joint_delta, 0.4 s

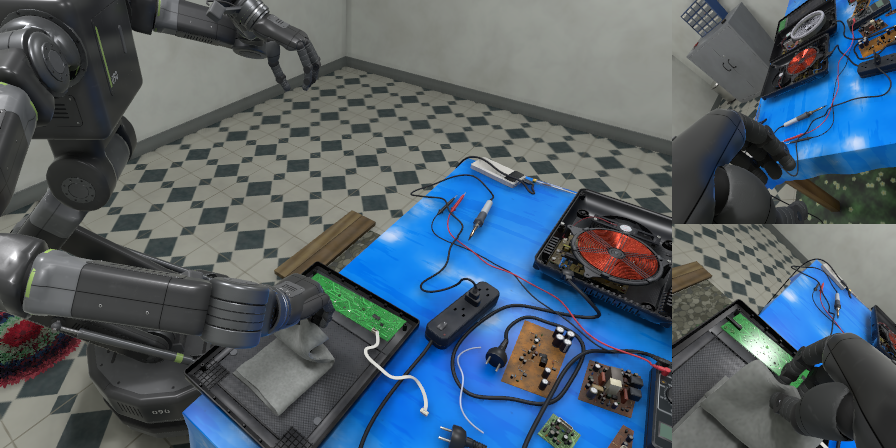R joints 12 77 -24 81 127 -55 -79, 411 -466 100, 9 12 -99, 58 80 15, 0, tips 20 54 122, 21 72 125, 3 51 127, -13 57 121, -27 60 109. L joints 72 16 -57 122 37 -105 58, 436 -22 325, 16 -7 -98, -93 33 -17, 28, tips 15 -25 124, 21 -68 125, 4 -68 125, -12 -69 122, -28 -71 109. Torso joints 266. Camera 428 -914 667, 8 77 -63, 99 -10 0

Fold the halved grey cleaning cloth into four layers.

R419481541436586485373500t498507496i500496499m501493496r500500500l500500500 Lt500500500m500499500r500500500l500500501
